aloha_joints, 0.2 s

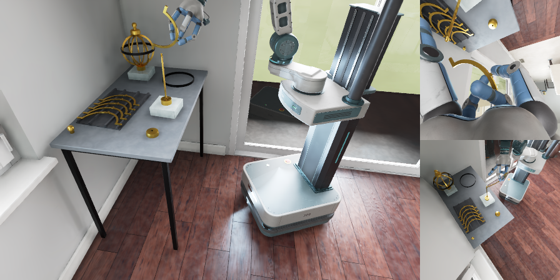R joints 58 -46 9 87 -35 44 -55, 652 -99 1145, 59 29 -75, 9 90 42, 84, tips 0 -126 136, 15 0 157, 0 -23 99, -15 0 157. Torso joints 568. Base. Camera 805 937 1457, -22 -75 -62, -96 26 2
[1.016, -0.795, 0.150, 1.521, -0.618, 0.770, -0.962, 0.52, 0.000, -0.126, 0.136, 0.015, 0.000, 0.157, 0.000, -0.023, 0.099, -0.015, 0.000, 0.157, 0.568, 0.000, 0.000, 0.000]

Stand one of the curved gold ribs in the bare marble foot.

[1.014, -0.810, 0.147, 1.559, -0.586, 0.733, -0.968, 0.52, 0.000, -0.126, 0.136, 0.002, 0.000, 0.150, 0.000, -0.023, 0.099, -0.002, 0.000, 0.149, 0.568, 0.000, 0.000, 0.000]
